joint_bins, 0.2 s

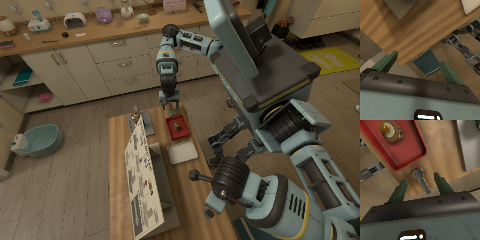R joints 128 48 -110 126 -92 76 2, 405 -199 78, 0 -1 -100, 96 -26 1, 70. L joints 145 77 -98 123 106 -103 -4, 382 371 240, 0 0 -100, -78 -63 0, 110. Torso joints 398. Base. Camera 515 457 825, -15 -59 -80, -96 28 -3

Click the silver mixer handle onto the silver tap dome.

122 129 124 130 120 124 91 162 129 128 128 128 128 128 128 255 127 128 128 128
